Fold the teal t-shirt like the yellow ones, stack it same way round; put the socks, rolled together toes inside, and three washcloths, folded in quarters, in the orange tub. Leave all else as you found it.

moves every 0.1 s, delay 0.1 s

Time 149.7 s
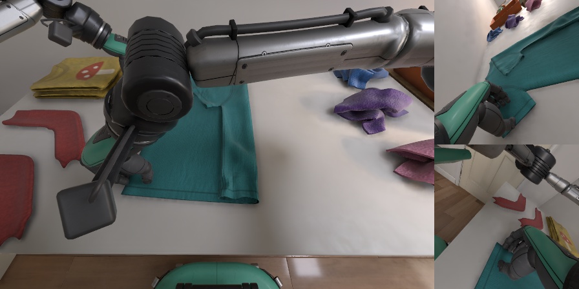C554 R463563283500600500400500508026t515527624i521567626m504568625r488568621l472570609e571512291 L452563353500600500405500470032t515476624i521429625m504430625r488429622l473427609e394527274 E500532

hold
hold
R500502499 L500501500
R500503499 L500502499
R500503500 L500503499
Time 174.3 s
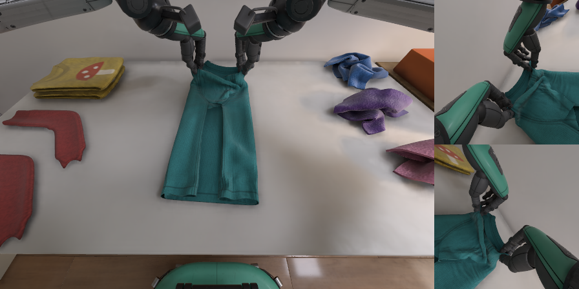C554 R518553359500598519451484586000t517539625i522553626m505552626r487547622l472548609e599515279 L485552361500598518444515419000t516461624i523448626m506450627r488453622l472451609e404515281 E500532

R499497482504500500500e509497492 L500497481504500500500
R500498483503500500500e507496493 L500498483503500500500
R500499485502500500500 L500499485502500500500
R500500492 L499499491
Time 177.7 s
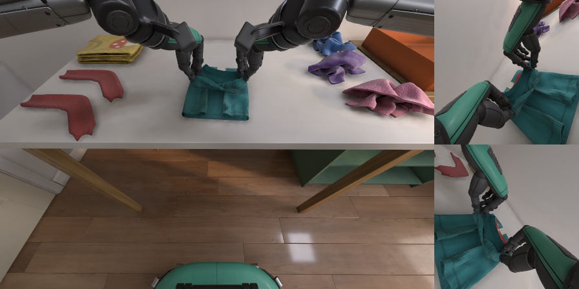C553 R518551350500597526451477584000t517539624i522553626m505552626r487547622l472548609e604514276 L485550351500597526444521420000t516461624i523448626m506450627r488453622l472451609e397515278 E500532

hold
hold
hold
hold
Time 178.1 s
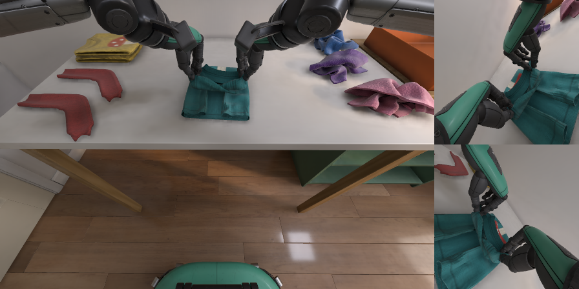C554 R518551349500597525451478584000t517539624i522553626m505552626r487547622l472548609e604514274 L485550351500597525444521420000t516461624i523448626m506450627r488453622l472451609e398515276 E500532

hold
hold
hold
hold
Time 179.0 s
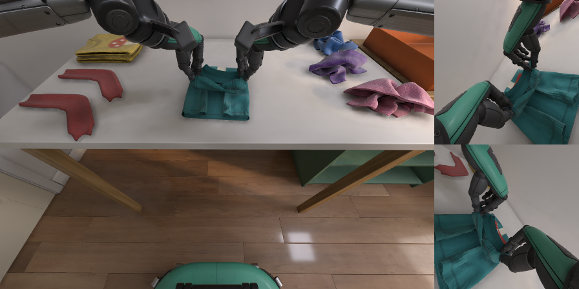C554 R518551349500597526451477584000t517539624i522553626m505552626r487547622l472548609e604514274 L485550351500597526444521420000t516461624i523448626m506450627r488453622l472451609e398515276 E500532

R499502488508498499500 L499502488508502501500
R499503487509498499500 L499503487509502501500
R499505486510499499500 L499505486510502500500
R499506486511498499500 L498506486511502500500
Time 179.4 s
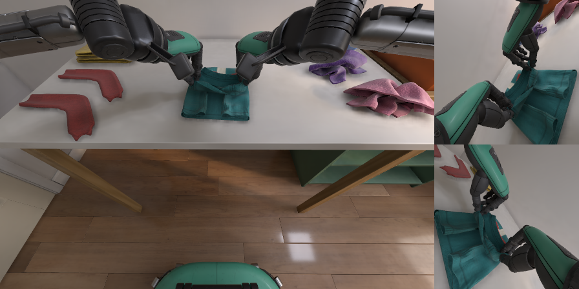C554 R518552345500593536449469580000t517539624i522553626m505552626r487547622l472548609e608516272 L484551347500593536442529424000t516461624i523448626m506450627r488453622l472451609e394517273 E500532

R499507487511498499500m500488494 L498507486511502501500
R499508487510498499500 L499508486510502501500
R499509488510498499500 L499509488510501501500
R499510490509499499500 L499510489509501501500
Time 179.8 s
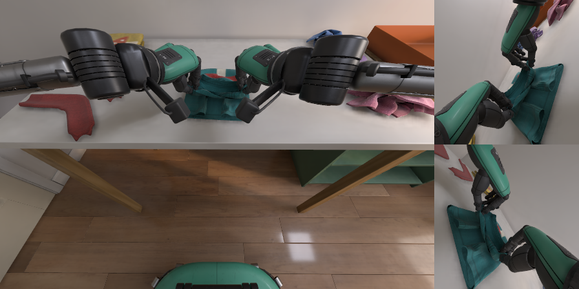C554 R517555340500585552446456572000t517539624i522553627m507552626r487547622l472548609e611520269 L483554342501585552439542432000t516461624i523448626m506450627r488453622l472451609e389521269 E500532

R499509492508499499500 L499510491508501501500
R499508493507499499500 L499508493507501501500
L500504496e498501498
R500501499
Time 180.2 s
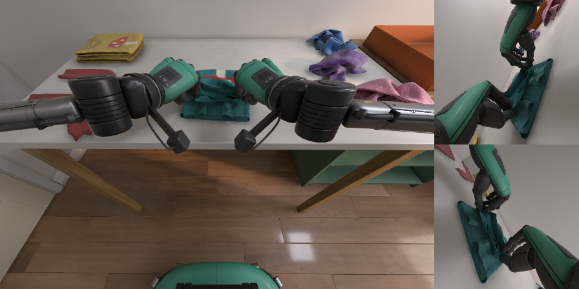C554 R517558336501579561445449566000t517539624i522553627m507552626r487547622l472548609e612524268 L483558338500579561438548438000t516461624i523448626m506450627r488453622l472451609e387526266 E500532

hold
hold
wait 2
R500500499499500500500t502533483i497479490m498489494r500501500l500501500 L500499499499500499500t503468483i496519491m499512493r500499500l500499500
R500499498498500500500t500519491i498490495m497498496r499508501l499508501e499495500 L500499498498500499500t502482491i497508496m498502496r499492501l498492501
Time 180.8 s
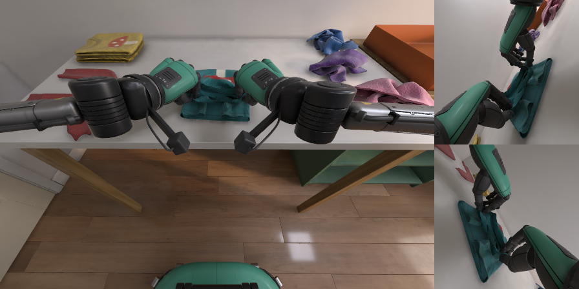C554 R517558336501579561445449566000t517539624i522553627m507552626r487547622l472548609e612524268 L483558338500579561438548438000t516461624i523448626m506450627r488453622l472451609e387525266 E500532

R501499498496500500500t499495499i499509500m498514500r499516502l499519501e500493499 L499499498496500500500t499504499i499490500m498490499r500485501l498480501
R501498498496500501500t498482500i499512498m499518499r500525502l500521501 L499498498495499500500t499518501i500481500m498480499r499475501l499479500
R501499498495501501500t498478501i499518499m500516500r500519500 L499499498495499499500t499522502i499481500m500482500r500481500l501486499
R501499498495501501500t499483501i500514499m500511500r501510498l501508499 L499499498495499499500t500517501i499486499m500486499r501490499l501493499
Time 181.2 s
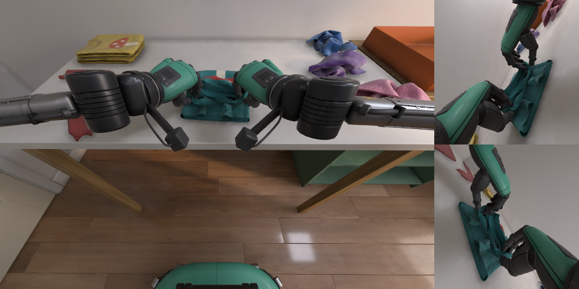C554 R517559336500582557445452569018t515531624i521562625m504566625r487567624l471568610e613523268 L483558338500582557439545435017t515469624i522436626m504437625r487433623l471432610e387524266 E500532

R501499498495501500500t500494500i500507500m500505500r501503498l501505499 L499498499495499500500t500506500i499495499m500494500r501497499l501495499
R501498497495501500500m500502500l501504499 L499498498495500500500l501496500
R501498497495501501500t500501500 L499499498495500499500t500499500
R501499498495500501500 L499499498495499499500
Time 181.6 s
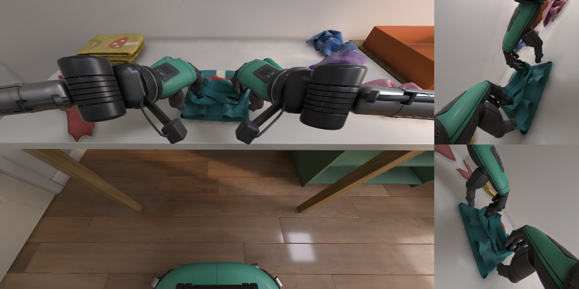C554 R517558335501586551447457573037t515521624i521572625m504573625r488573622l473574609e612522267 L482558337501586550440540431037t515480624i521427625m504428625r488427622l472426609e387522266 E500532

R501499499496500500500 L499499499496499500500
R501499499497501500500 L499499499497500500500
hold
hold
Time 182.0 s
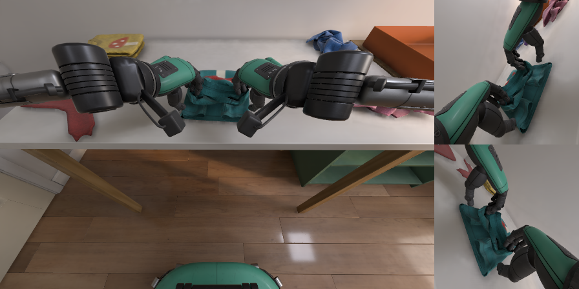C554 R518558334501589546448461576036t515521624i521572625m504573625r488573622l473575609e612521267 L482558336501589545440537429036t515479624i521427625m504427625r488427622l472425609e387521266 E500532

L500499500
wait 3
R500495500497500500500t500494500i500506500m500506500r500506500l500506500 L500495500498499500500t500506500i500495500m500494500r500494500l500494500
R501489500495500500500t500489500i500512500m500511500r500512500l500510500 L499490500495499500500t500512500i500489500m500489500r500488500l500490500
R501486500493501500500t500484500i500516500m500516500r500514500l500512500 L499486500493499500500t500516500i500484500m500484500r500486500l501488500
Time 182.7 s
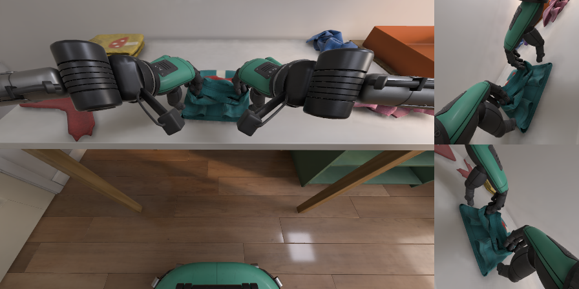C554 R518558334501590544448463577038t515520624i521573625m504574625r488574622l473576609e612520267 L482557336501590544441536428038t515479624i521426625m504426625r488426622l472424609e387521266 E500532

R500486500492501501500t500485500i500515500m500515500r500515500l500511499 L499485500492499500500t500515500i500485500m500485500r500486500l501489499
R500485501491501501500e496486502 L500486501491499500500r500490499
R501487503489501501500 L500487503490499500500l500494498
R501488508488501500500m500501500 L500488509488498500500
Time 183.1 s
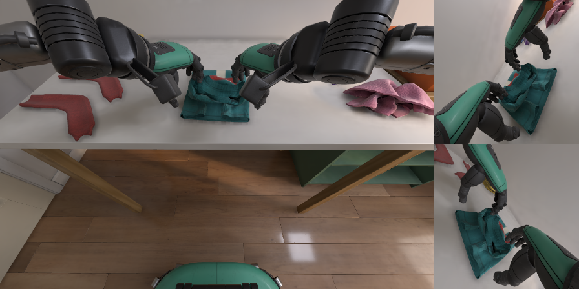C554 R518552334500594534449471581073t515503624i521591625m504591625r488592622l473590608e611515268 L481551336500594533442527423073t515497624i521409625m504409626r488409622l473409609e389517267 E500532

R500489514487502500500l500501500 L500489515487498500500e514486512
R500492518486502501500 L501492518487498500500e516489514
R500495518487502501500l500502500 L501495519488498500500e517493515
R500499516490502501500l500502499 L502500517490498500500
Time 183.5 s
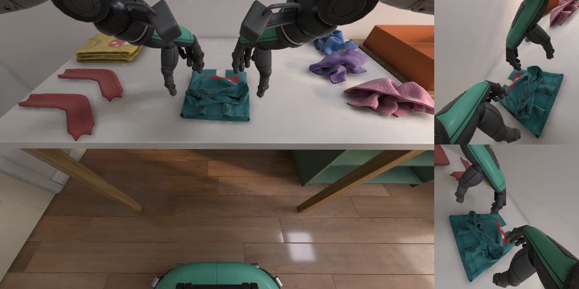C554 R518548339500599515451488586076t515501624i521592625m504592625r488593622l472592608e606511272 L482547341500599515444512418076t515499624i521408625m504407625r488407621l473406607e394512272 E500532

R500503514493502500500 L502503514493498500500
R500504511495501500500 L501504511495499499500
R500505508496501500500 L501505508496499499500
R500504504 L501504504
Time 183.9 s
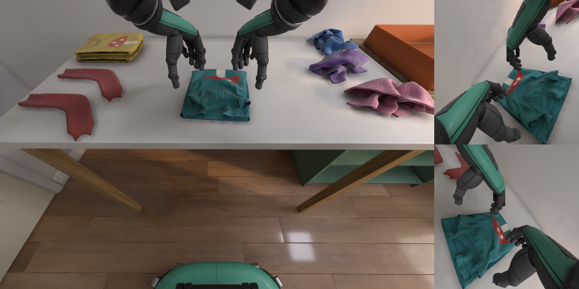C554 R518548344500600502453498588076t515501624i521593625m504592625r488593622l473591608e601511276 L482548346500600502446502416076t515499624i521408625m504407625r488407621l473406607e399512277 E500532

L500502501499500500500
R500500500500500500500
hold
L500499500
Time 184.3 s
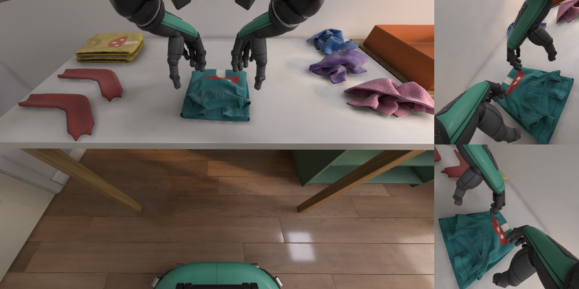C554 R518550346500600500454500589076t515501624i521593625m504592625r488593622l473591609e600511277 L482549347500600500446500416076t515499624i521408625m504407625r488407621l473406607e400512278 E500532

R500499499
hold
R500500498 L500500499
R500502497499500500500 L500503497
R500504495 L500505495499500501500
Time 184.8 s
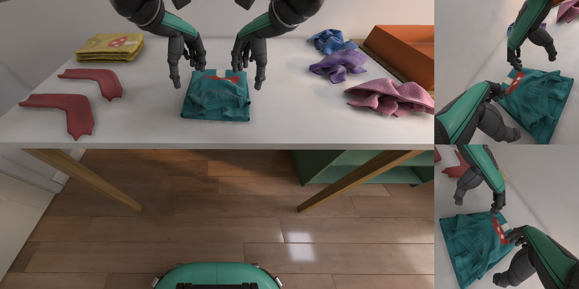C554 R518550345500600500454500589076t515501624i521593625m504592625r488593622l473591609e601511277 L483549347500600500446500416076t515499624i521408625m504407625r488407621l473406607e400512278 E500532

R500505494499500500500 L500506493498500501500
R500506493498500500500 L501506492498500500500
R500507492 L500507492498500500500
R499507491498500500500 L500507491498500500500
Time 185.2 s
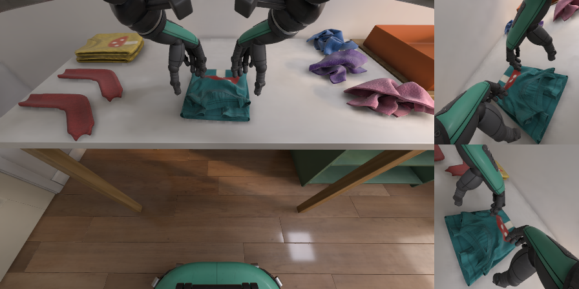C554 R518552342500600497454503589076t515501624i521593625m504592625r488593622l473591609e601512277 L483552344500600498446498416076t515499624i521408625m504407625r488407621l473406607e400513278 E500532

R499507490498500500500 L500507490498499500500
R500507490498500500500 L500507490498499500500
R500508489497500500500 L501508490497500500500
R500508489497500500500 L501509490497500500500
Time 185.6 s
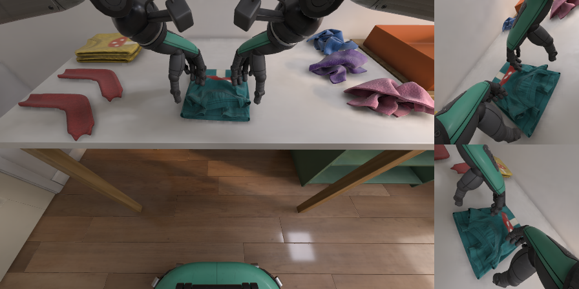C554 R518556338500600494454505588076t515501624i521593625m504592625r488593622l473591609e603513276 L483555340500600495447495415076t515499624i521408625m504407625r488407621l473406607e398514277 E500532

R499508489497500500500e502499498 L500508489497500500500
R499506489 L500506489497500500500
R499503489498500500500 L500503489
R500501488 L500502488
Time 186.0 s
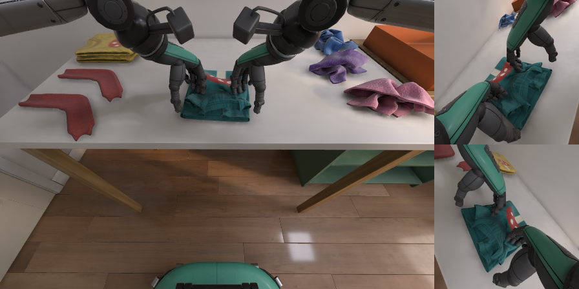C554 R518559333500600491454508588076t515501624i521593625m504592625r488593622l473591609e604513275 L483559336500600490447492416076t515499624i521408625m504407625r488407621l473406607e397515276 E500532

R500500488 L500500488
R499500489 L500500489e497496496
R499500490 L500499490
R500500490i500499500 L499499490499501500500
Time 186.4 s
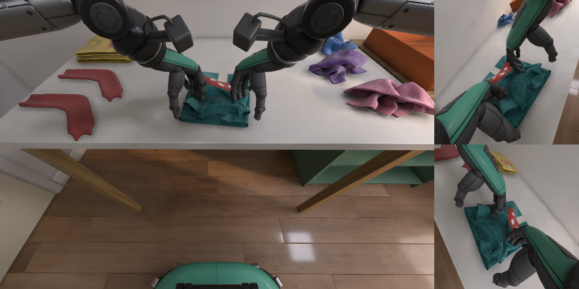C554 R518559329500599490454509588076t515501624i521593625m504592625r488593622l473591609e605514274 L483559331500600490447492416076t515499624i521408625m504407625r488407621l473406607e395515274 E500532

R500500491 L499500491
R500500494i501499500 L500500494
hold
hold
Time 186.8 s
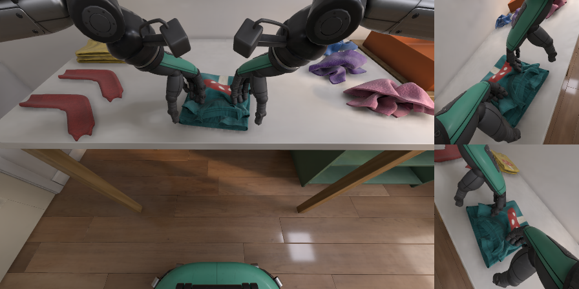C554 R518559326500599490454509588076t515501624i521592625m504592625r488593622l473591609e606514273 L483559328500599490446491416076t515499624i521408625m504407625r488407621l473406607e394515273 E500532

hold
L500500499
R499501500 L500502499
R499503500 L500503498
R500504500i499500500 L500503497
R500503499 L500503497
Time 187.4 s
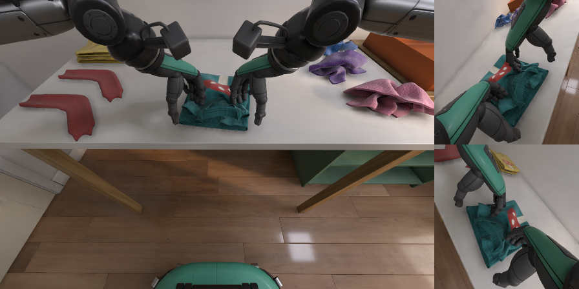C554 R517560326500599490454509588076t515501624i521592625m504592625r488593622l473591609e606514273 L483560327500599490446491416076t515499624i521408625m504407625r488407621l473406607e394515273 E500532

L500502496
R500501500i500500501 L500501495r500501501
L499500495
L500500495
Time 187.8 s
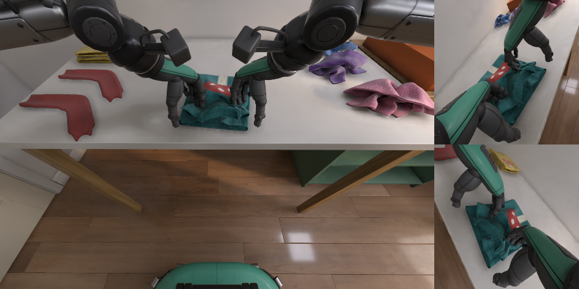C554 R517561326500599490454509588076t515501624i521592625m504592625r488593622l473591609e606515273 L483561326500599490446491416076t515499624i521407625m504407625r488406621l473406607e393516272 E500532

L500500497
hold
Ri501500499 Lr500501500
hold
Li500501501
Ri500501500 Lr500501500 B499500500
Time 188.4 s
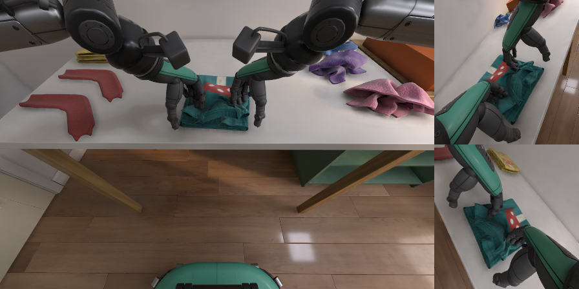C554 R517561326500599490454509588075t515501624i521592625m504592625r488593622l473591609e606515273 L483561325500599490446491416076t515499624i521407625m504407625r487407622l473406607e393516272 E500532

Ri500501500 Li500501500 B498500500
B497500500
Lr500501499 B495500500
B494500500
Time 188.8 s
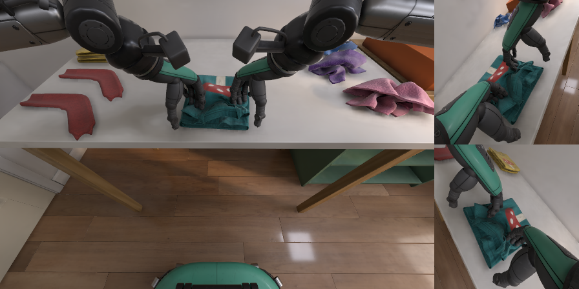C554 R517561326500599490454509588076t515501624i521593625m504593625r488593622l473591608e606515273 L483561325500599490446491416076t515499624i521408625m504407625r487407622l473406607e393516272 E500532

B493500500
B492500500
B491500500
Lr500500501 B490500500
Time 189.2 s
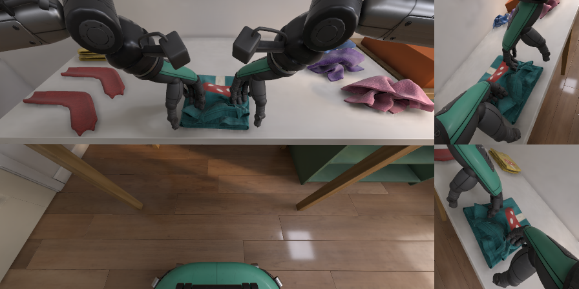C554 R517561326500599490454509588076t515501624i521593625m504593625r488593622l473591608e606515273 L483561325500599490446491416076t515499624i521408625m504407625r487408621l473406607e393516272 E500532

B489500500
B489500500
Ri499499500 B490500500
Rm500499500 B490500500
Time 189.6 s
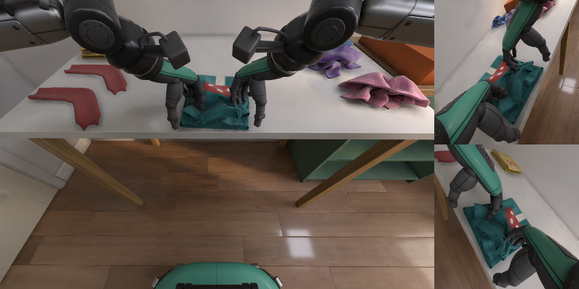C554 R517561326500599490454509588076t515501624i521593625m504593625r488593622l473591608e606515274 L483561325500599490446491416076t515499624i521408625m504407625r487407622l473406607e393516273 E500532

B490500499
B491500499
B492500500
B492500500
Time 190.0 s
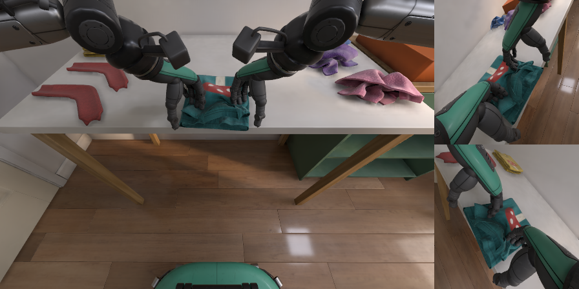C554 R517561326500599490454509588076t515501624i520592625m504592625r488593622l473591608e606515273 L483561325500599490446491416076t515499624i521408625m504407625r487407622l473406607e393516272 E500532

Ri501500500 B493500500
B494500500
Rm501499500 Lr501501500 B496500500
B497500500
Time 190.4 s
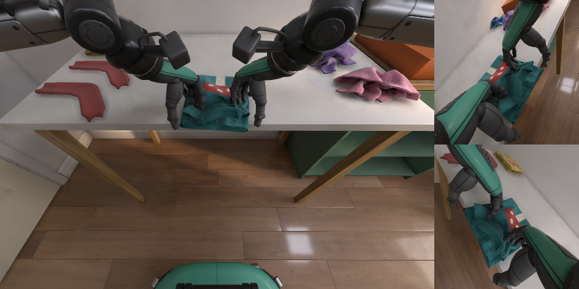C554 R517561326500599490454509588076t515501624i521592625m504592625r488593622l473591608e606515273 L483561325500599490446491416076t515499624i521408625m504407625r487407622l473406607e393516272 E500532

hold
hold
Rm500499500 B498500500
B495500500
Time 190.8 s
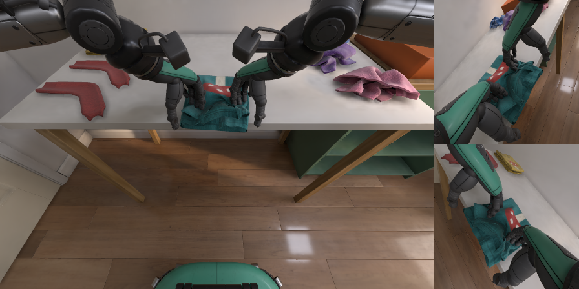C554 R517561326500599490454509588076t515501624i521592625m505592625r488593622l473591608e606515273 L483561325500599490446491416076t515499624i521408625m504407625r488407622l473406607e393516272 E500532

B492500500
R500499498i500500501m499500500 Lr499500500 B491500500
B490500500
B491500500
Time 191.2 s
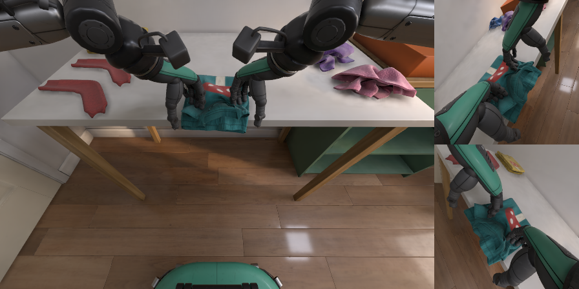C554 R517561326500599490454509588076t515501624i521593626m504592625r488593622l473591608e606515274 L483561325500599490446491416076t515499624i521408625m504407625r488407622l473406607e393516273 E500532

B492500500
B493500500
Ri500500499 B494500500
B496500500
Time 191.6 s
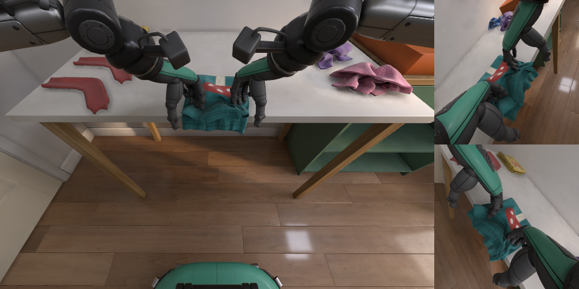C554 R517561326500599490454509588076t515501624i521592626m504592625r488593622l473591608e606515273 L483561325500599490446491416076t515499624i521408625m504407625r487407622l473406607e393516272 E500532

hold
Lr501500500
hold
Ri499499500
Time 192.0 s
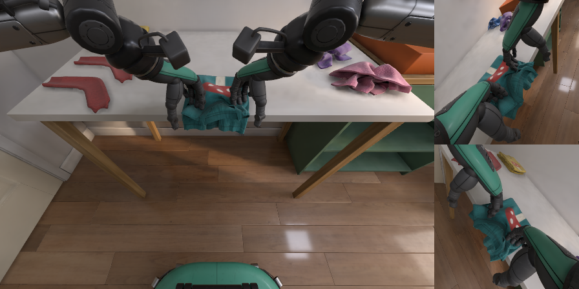C554 R517561326500599490454509588076t515501624i521592625m504592625r488593622l473591608e606515273 L483561325500599490446491416076t515499624i521408625m504407625r488407622l473406607e393516272 E500532

hold
Rm501500500
hold
hold
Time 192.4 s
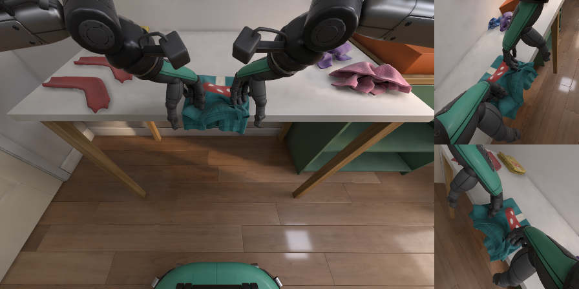C554 R517561326500599490454509588076t515501624i520592625m504592625r488593622l473591608e606515273 L483561325500599490446491416076t515499624i521408625m504407625r488407622l473406607e393516272 E500532

Ri501500500
hold
Lr500500499
hold
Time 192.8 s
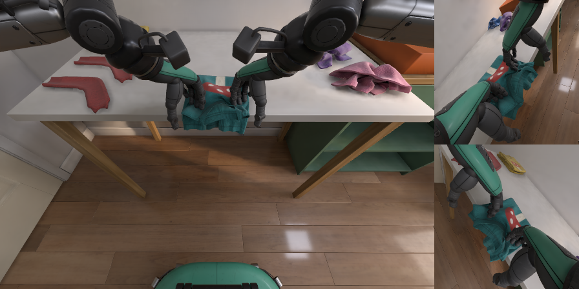C554 R517561326500599490454509588076t515501624i521592625m505592625r488593622l473592608e606515273 L483561325500599490446491416076t515499624i521408625m504407625r488407622l473406607e393516272 E500532

Rm499500500 Lr499500500
hold
hold
hold
Ri500500501
hold
hold
Lr501501500
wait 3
Ri500500499m501501500 Lr500500501
Rm501501501
Ri500501499
hold
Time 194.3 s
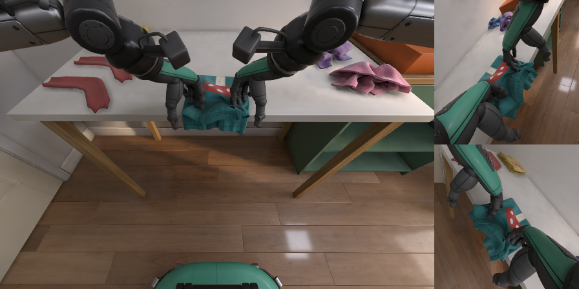C554 R517561326500599490454509588076t515501624i521592625m504593626r488593622l473592608e606515273 L483561325500599490446491416076t515499624i521408625m504407625r488407622l473406607e393516272 E500532

hold
hold
Rm500500499
Lr500500499
Rm499500499
Ri500499500
hold
hold
Ri500500501m500499500
hold
hold
Rm500500501
Lr500501501
hold
hold
Rm501500500
hold
Ri500500499
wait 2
R500500501 L500500501r500500499
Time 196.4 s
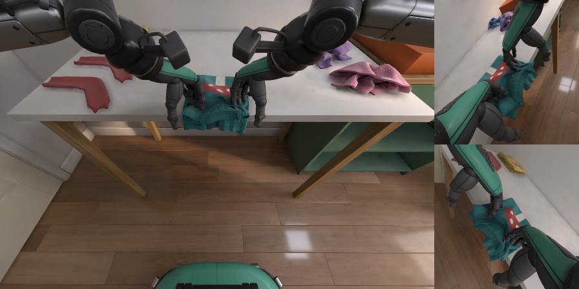C554 R517561326500599490454509588076t515501624i521592625m504592626r488593622l473592608e606515273 L483561325500599490446491416076t515499624i521408625m504407625r488407622l473406607e393516272 E500532

R500500502 L500500502 B498500500
R500500505m500500499 L500500505 B495500500
R500499506 L500499507 B492500500
R500499508 L500499509 B490500500
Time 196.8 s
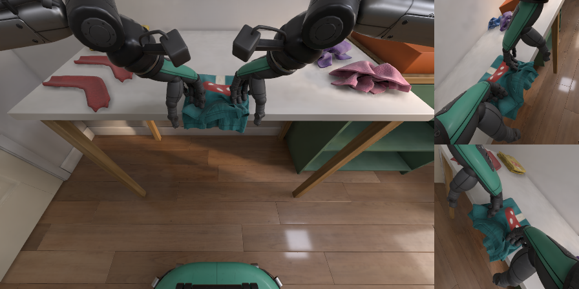C554 R517561327500599490454509588075t515501624i521592625m505592625r488593622l473592608e606515273 L483561326500599490446491416076t515499624i521408625m504407625r488408621l473406607e393516273 E500532

R500500511i500500501m499501500 L500500511 B489500500
R500500513 L500500512r500499501 B488500500
R500500514 L500500514 B486500500
R500499514 L500500514 B485500500
